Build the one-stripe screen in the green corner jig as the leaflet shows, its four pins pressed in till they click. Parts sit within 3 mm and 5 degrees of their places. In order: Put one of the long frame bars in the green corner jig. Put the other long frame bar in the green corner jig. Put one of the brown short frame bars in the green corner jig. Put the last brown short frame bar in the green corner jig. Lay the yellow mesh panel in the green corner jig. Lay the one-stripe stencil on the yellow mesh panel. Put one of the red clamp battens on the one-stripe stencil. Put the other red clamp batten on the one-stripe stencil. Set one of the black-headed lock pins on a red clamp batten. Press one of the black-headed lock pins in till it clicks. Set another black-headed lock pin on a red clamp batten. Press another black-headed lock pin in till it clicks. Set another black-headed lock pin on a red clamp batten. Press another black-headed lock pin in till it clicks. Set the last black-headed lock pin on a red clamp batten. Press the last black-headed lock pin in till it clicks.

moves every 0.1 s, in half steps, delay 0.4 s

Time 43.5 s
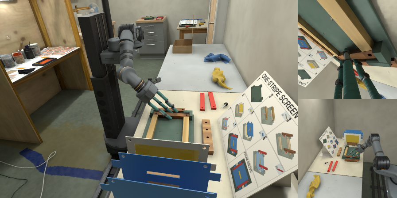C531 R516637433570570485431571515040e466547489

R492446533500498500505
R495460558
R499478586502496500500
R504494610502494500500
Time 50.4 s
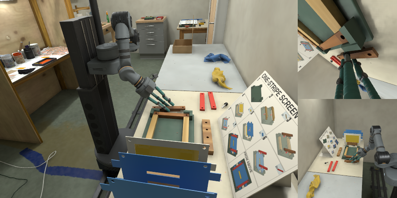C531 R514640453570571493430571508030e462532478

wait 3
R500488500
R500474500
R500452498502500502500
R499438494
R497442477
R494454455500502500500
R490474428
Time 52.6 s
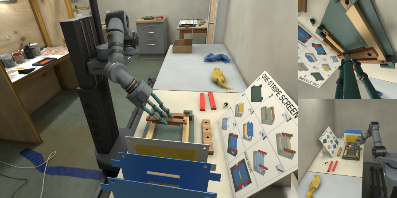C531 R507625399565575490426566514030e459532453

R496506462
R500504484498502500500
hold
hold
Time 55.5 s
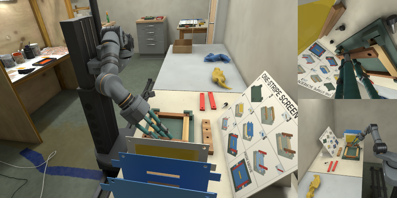C531 R504627379563577487425564516030e456542440

R511506498500500498500
R507504497498500491500
R503506497496500483500
R500506492
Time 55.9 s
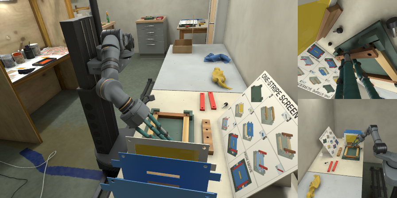C531 R504632379564576486426565516030e457545439

R500506490
R502508492500500500500
R502516492
R501522496
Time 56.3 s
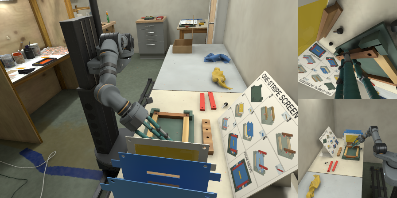C531 R504633378570570485432571516030e454549438

R500520498
R500514498
hold
hold
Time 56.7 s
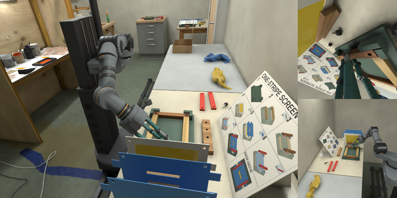C531 R504635378570570485432572516030e454551437

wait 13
R500502498
hold
hold
hold
hold
R500502498500500500510
hold
R500500500
hold
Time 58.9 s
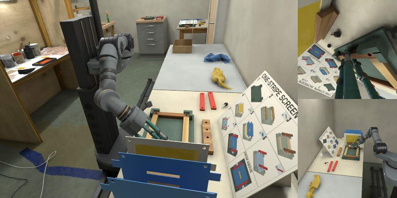C531 R504637378570570484432571515030e454551437

R498492502
R496482501
R487464501498498502500
R473444502496496501500
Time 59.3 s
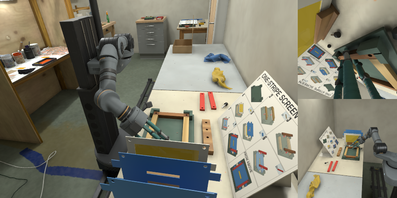C531 R504637378570570484432571515040e454551438

R450436503489490502490
R425442504483482504500
R401452504478474507500
R383458502472468508500
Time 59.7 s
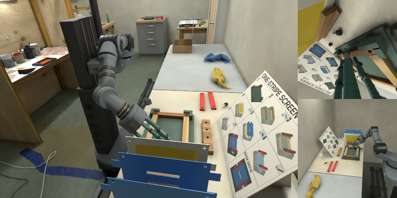C531 R502631378569570484431571514040e452545439

R378466503470468507500
R388472503474470506500
R413478503480476506500
R444486502487484503500
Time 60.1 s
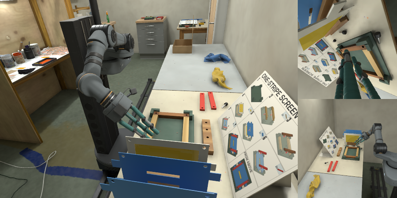C531 R481618378569571484428568489030e441537441

R471492502491490502500
hold
R498500500
hold
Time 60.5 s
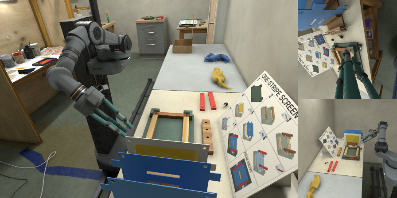C531 R463613379569571484429562467030e429535441

hold
B501496500
B501483500
B500467500
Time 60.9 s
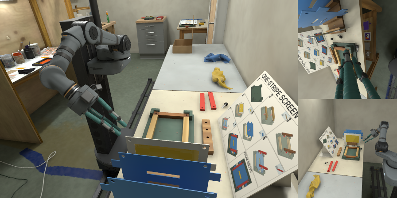C531 R461612379569571484429560463030e428535441

B500456500
B500455500
B501463500
B501478500
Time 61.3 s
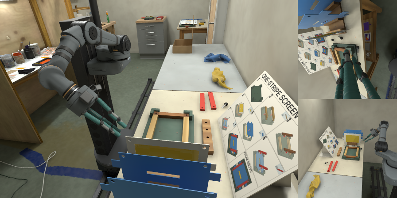C531 R459612370569571484429560463030e427535434

hold
hold
hold
hold
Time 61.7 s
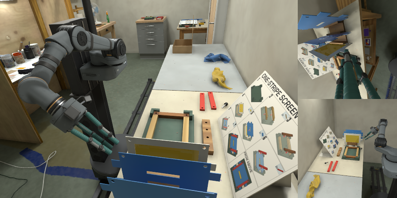C531 R456613356569571484429561463030e423535418

hold
hold
hold
hold
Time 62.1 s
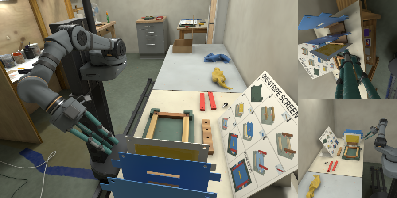C531 R456612357569571484429560463030e423535419

hold
R509506498
R519512496498500500500
R530522493
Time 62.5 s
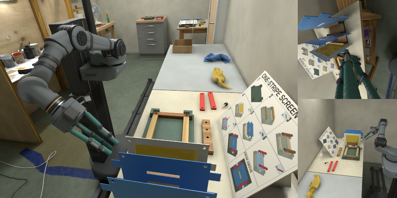C531 R456612357569571484429560463030e423535419

R533530491
R533532491
R530530493498500500500
R522522495
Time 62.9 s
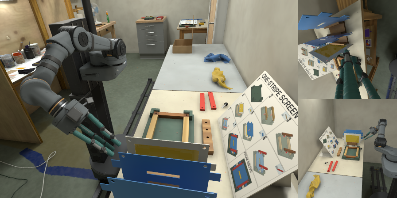C531 R461616356569570484430560463030e425537418

R513514497500502500470
R507506497
hold
hold
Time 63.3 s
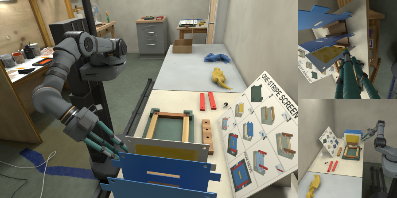C531 R466621355569570483430560462030e429541417

R500500500
hold
hold
hold
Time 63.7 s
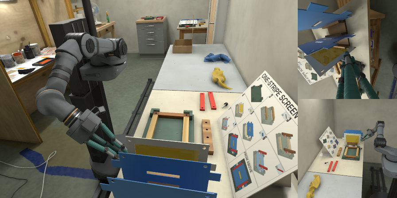C531 R467622354569570483429560463009e430541416

hold
hold
R500484500
R500464500
